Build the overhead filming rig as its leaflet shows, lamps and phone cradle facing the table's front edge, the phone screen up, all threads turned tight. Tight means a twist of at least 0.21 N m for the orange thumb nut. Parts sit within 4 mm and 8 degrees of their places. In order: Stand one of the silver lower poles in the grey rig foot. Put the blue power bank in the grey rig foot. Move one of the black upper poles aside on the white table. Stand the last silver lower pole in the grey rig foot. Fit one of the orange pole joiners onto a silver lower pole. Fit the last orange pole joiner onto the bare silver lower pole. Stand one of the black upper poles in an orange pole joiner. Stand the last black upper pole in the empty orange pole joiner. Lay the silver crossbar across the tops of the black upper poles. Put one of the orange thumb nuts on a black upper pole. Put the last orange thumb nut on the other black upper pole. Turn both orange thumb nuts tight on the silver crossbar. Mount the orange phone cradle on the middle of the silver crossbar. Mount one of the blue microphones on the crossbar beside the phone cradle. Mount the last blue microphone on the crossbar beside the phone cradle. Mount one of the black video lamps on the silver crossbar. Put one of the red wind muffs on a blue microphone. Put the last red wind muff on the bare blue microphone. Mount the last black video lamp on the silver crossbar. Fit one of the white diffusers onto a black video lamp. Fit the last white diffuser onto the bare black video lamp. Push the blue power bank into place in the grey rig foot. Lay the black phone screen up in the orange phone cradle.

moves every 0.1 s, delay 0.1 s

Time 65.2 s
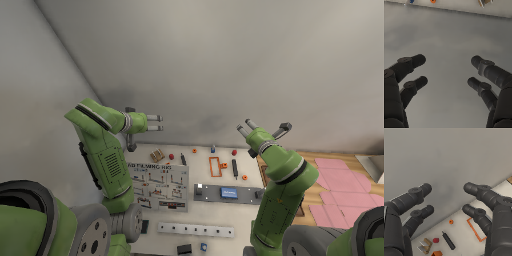C550 R558607337506550586577553464045t519470647i518530647m482530647r482470646e551638238 L459607344521577560403521508064t519540646i518460647m482460646r482540646e451622263

B496494461
B495493451
B494492443
B493491436
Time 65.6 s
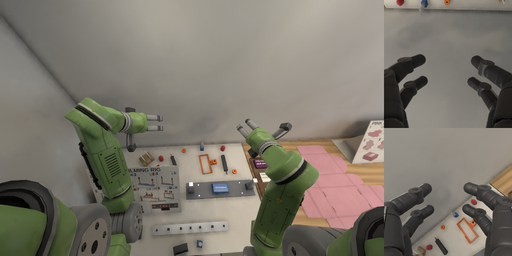C550 R558607337506550586577553464045t519470647i518530647m482530647r482470646e551638237 L459607344521577560402521508064t519540646i518460647m482460646r482540646e451622263

B493490430
B492490426
B492490423
B492490421
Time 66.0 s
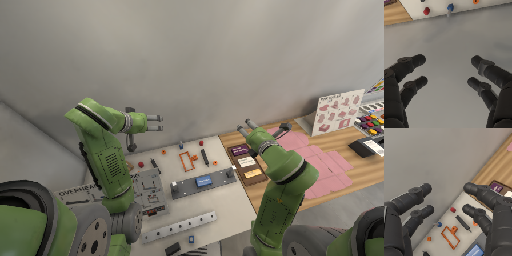C550 R558607337506550586577553464045t519470647i518530647m482530647r482470646e550638237 L459607344521577560402521508064t519540646i518460647m482460646r482540646e451622263

B492489420
B492489421
B492490425
B492491430
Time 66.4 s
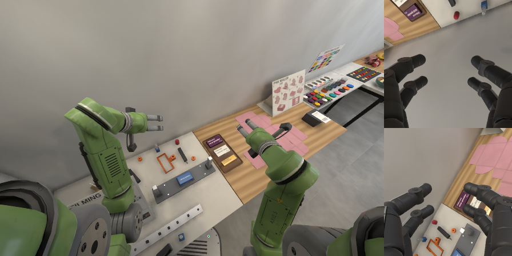C550 R558607337506550586577553464045t519470647i518530647m482530647r482470646e549638239 L459607344521577560402521508064t519540646i518460647m482460646r482540646e449622262

B493491435
B494492442
B495493449
B496494459
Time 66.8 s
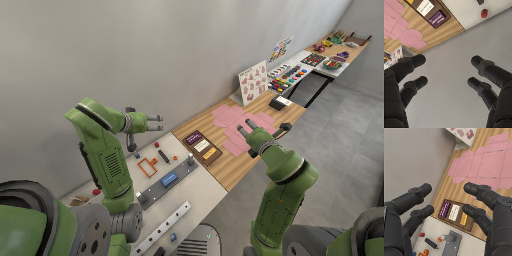C550 R558607337506550586577553464045t519470647i518530647m482530647r482470646e550638239 L459607344521577560402521508064t519540646i518460647m482460646r482540646e449622263

B497496469
B498497479
B499499490
hold
